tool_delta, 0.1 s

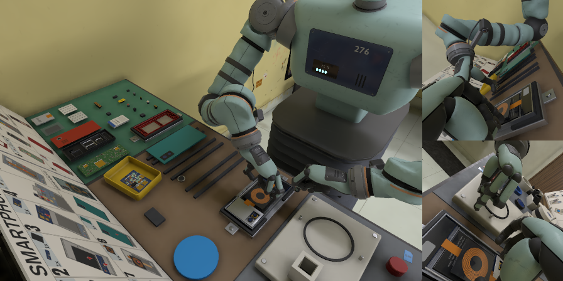R 119 488 412, 0 100 0, 59 0 -81, 35, tips 12 7 93, 13 72 94, 6 37 63. L 202 481 402, -40 90 19, 85 44 -28, 0, tips 18 -37 67, 14 -40 104, 5 -37 62. Base. Camera 537, 0 64 77, 100 -1 0

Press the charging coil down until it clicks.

R500500500500500500499t500500500i500500500m500500500 L500500500500500500500t500500500i500500500m500500500 B500500500
